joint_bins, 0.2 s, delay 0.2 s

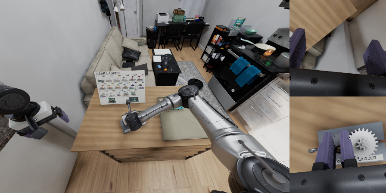R joints 68 40 -95 112 21 -82 -83, 550 -178 150, 69 -16 -71, -23 -97 0, 12. L joints 96 29 -86 85 95 -97 56, 585 137 376, 0 0 -100, 0 100 0, 94. Torso joints 465. Base. Head -40 50. Camera 219 -49 750, 49 -41 -77, -64 -77 0

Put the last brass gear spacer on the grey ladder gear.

127 127 128 126 127 129 128 1 128 128 128 128 128 128 128 255 128 128 128 128 128 128
